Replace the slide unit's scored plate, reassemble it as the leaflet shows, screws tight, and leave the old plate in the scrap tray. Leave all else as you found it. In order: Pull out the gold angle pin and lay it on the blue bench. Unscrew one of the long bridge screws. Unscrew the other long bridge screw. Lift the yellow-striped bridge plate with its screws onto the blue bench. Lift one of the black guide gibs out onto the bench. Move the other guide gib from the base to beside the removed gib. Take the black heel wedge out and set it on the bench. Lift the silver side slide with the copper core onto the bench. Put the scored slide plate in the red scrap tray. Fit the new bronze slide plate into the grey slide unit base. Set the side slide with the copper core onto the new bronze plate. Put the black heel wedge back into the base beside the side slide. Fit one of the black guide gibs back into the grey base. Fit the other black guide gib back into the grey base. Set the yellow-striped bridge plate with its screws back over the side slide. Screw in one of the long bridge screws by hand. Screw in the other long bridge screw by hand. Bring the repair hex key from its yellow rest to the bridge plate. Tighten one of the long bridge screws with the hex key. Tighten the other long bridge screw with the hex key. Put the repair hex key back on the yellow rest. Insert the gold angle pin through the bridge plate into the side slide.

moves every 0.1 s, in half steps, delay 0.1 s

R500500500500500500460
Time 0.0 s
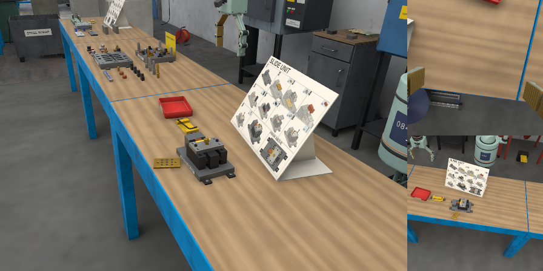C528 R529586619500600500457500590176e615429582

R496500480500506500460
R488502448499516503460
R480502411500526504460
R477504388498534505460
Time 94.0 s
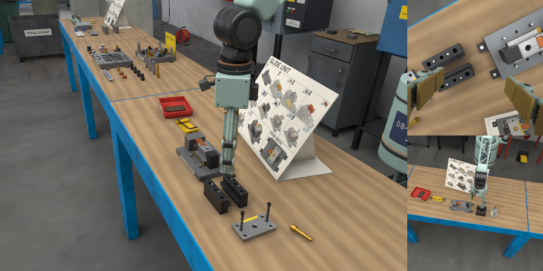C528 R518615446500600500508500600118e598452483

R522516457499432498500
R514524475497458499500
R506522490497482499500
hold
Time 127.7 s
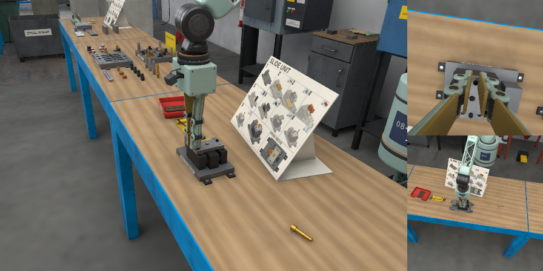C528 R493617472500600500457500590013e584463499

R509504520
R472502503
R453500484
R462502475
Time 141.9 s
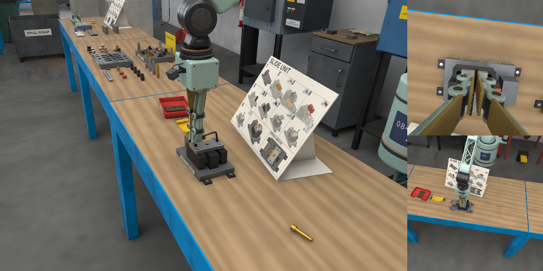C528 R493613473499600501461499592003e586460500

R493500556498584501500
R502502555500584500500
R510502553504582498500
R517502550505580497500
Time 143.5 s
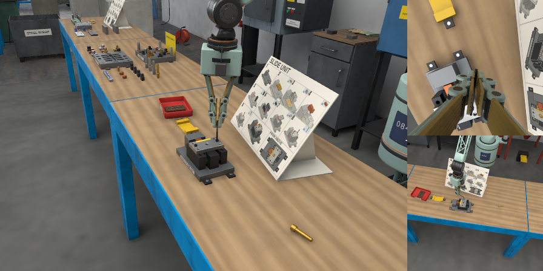C528 R512613498498600501599502489004e594444514

R525504496497530495500
R515504499
hold
hold
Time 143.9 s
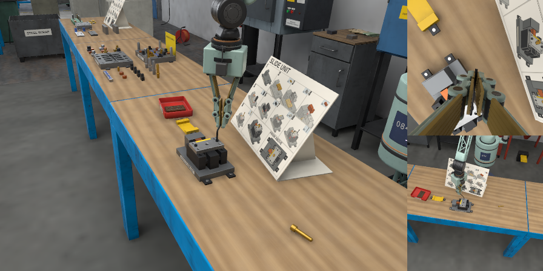C528 R515613498499600501596501473004e596443514

R503506501499494498500
R499506503498486496500
R497506504498488496500
hold
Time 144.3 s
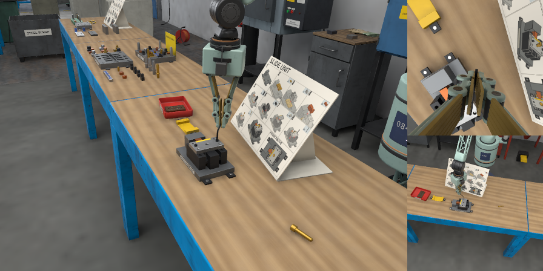C528 R514613498500600499598500478003e595443514

hold
R502502499
hold
R502498499
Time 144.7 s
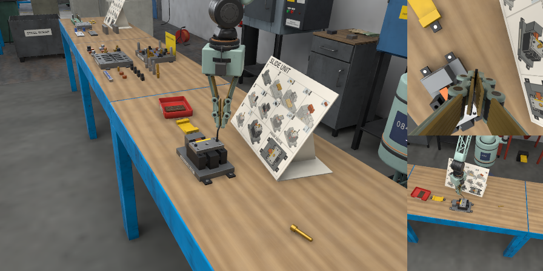C528 R514613498500600499598500479003e594444515

R500492500
R500488500
R500482500498496501500
R498474496498482501500
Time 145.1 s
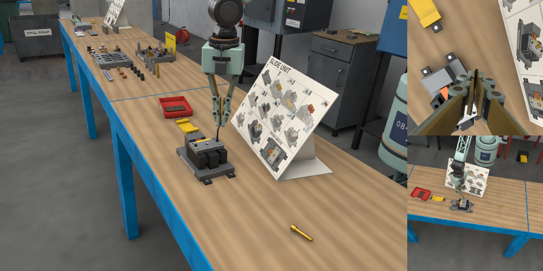C528 R514611498501600500598499479003e595443514

R496464488502464499500
R491466478504440500500
R486476469504418500500
R484486461504408500500
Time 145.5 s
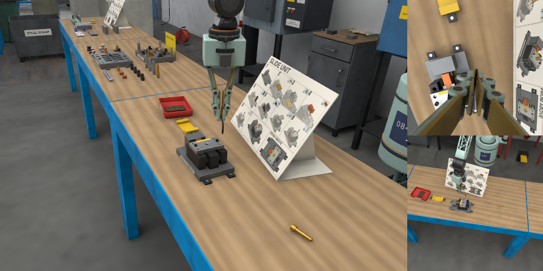C528 R513605495500600501599500512003e598440513

R481492456505406502500
R479494452504408503500
R480494454502408504500
R481494456500412504500
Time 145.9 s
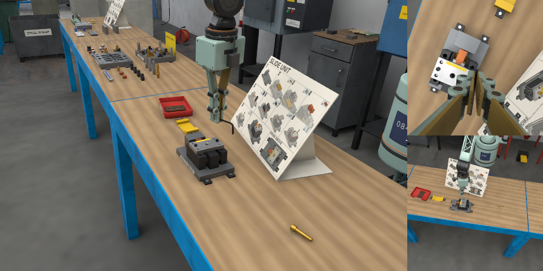C528 R509603486498600504568498573003e598442507

R482494457500414504500
R483494459500416504500
R483494459498416505500
R482494462497420504500
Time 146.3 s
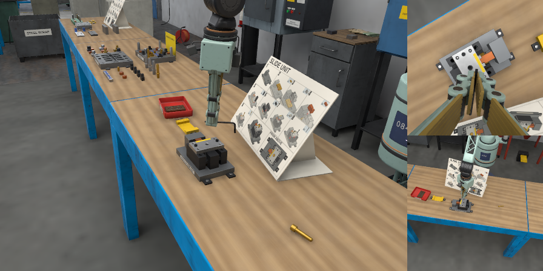C528 R506602477494600502512498599003e598443503

R480494463497422504500
R480496463497422504500
R483496464497422504500
R483496464496424502500
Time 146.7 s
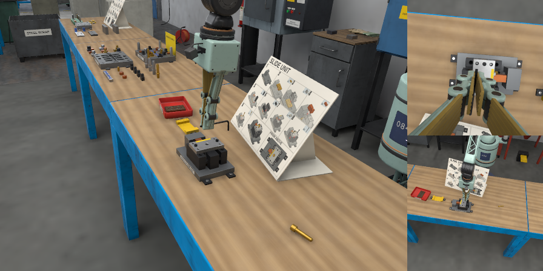C528 R502601469492600497455499589003e598444500

R483496464496424502500
R483496464495424503500
R482496466495424503500
R483500468494424501500
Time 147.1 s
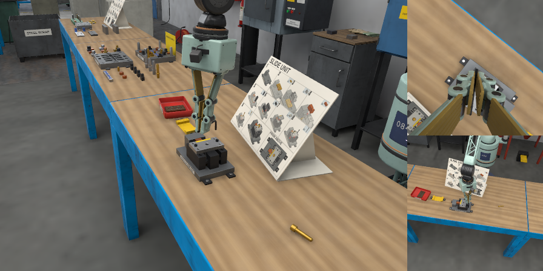C528 R498600461494599491414499552003e596447499

R485510472496424500500
R489526479496434500500
R492536484496446500500
R494534492496468500500
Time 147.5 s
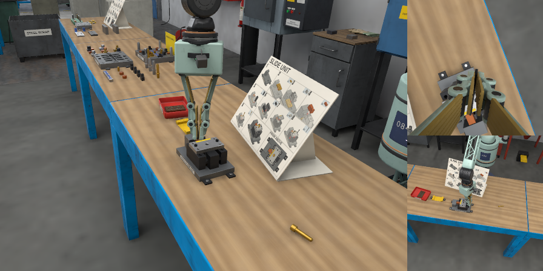C528 R495603456500599488400500503003e591454498

R499522498
R500510500
hold
hold
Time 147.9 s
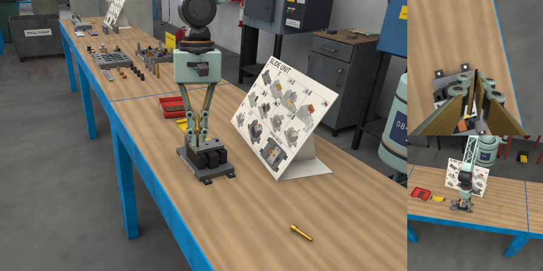C528 R495607455501599486400500494003e588458497

hold
R499504503499500503500
R497508504498500505500
R499508503
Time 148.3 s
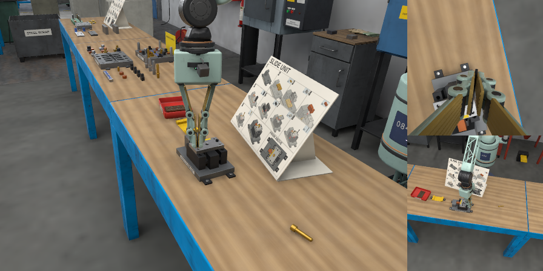C528 R495608456500599486400499494003e588458497

R500508500498502501500
R500506500
R500506500
R500506500
